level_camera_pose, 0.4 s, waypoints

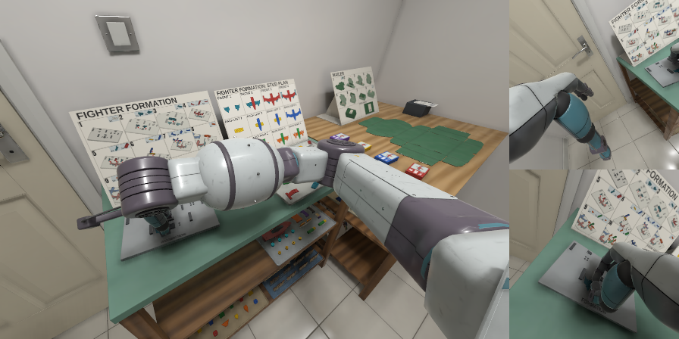R -242 429 332, 0 100 0, -43 0 90, 0, tips 24 49 134, 28 66 136, 9 54 93. L -489 204 24, 0 100 0, 55 0 -83, 119, tips 22 14 152, 30 -130 154, 6 -130 154. Base. Head -34 36. Camera 448, 0 58 81, 100 0 0
R439607333500600500457500590000t500500500i500500500m500500500 L378551256500600500555500417119t500500500i500500500m500500500 B500500500 E500500

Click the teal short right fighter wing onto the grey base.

R439610333t501503498i501496498m500500494 E501500
